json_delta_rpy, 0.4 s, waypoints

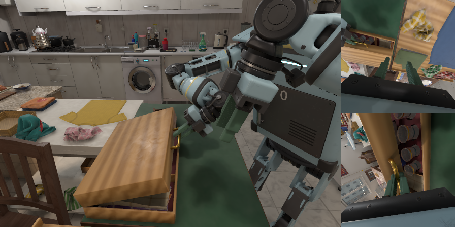R 433 -179 977, 67 -37 -64, -54 34 -77, 10. L 487 102 1179, 26 -17 -95, 54 84 -1, 45. Base. Camera 735 342 1386, -41 -79 -46, -88 47 -1

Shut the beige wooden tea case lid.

{"right": {"position": {"x": -14.0, "y": 11.8, "z": -45.3}, "rotation": {"roll": 1.2, "pitch": -0.3, "yaw": 0.4}, "grip": 0.06}, "left": {"position": {"x": -0.3, "y": 0.9, "z": -0.8}, "rotation": {"roll": -0.2, "pitch": -0.5, "yaw": 0.0}}, "base": {"forward": -0.2, "left": 0.2, "turn_left": 0.0}}
